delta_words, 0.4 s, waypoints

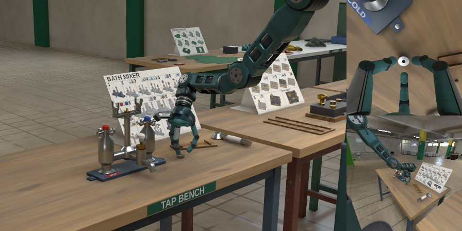R 38 569 1829, 0 100 0, 37 0 93, 38, tips 0 -27 153, 24 14 153, -24 14 153. Base. Camera 1465, 0 24 97, 100 -1 0

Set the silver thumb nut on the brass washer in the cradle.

R left 2 down 19 tipaway 0 open 1t500500500i500500500m499500500 B500500500
